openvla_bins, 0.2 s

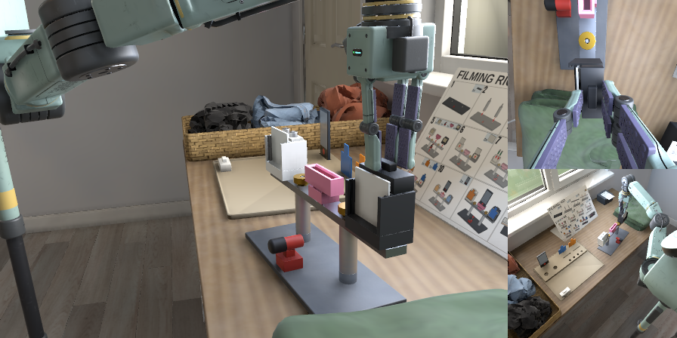R 160 -20 573, 5 95 30, 94 -15 31, 24. Base. Camera 376, -5 -96 -29

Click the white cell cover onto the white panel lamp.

125 110 130 128 128 128 51 128 128 128
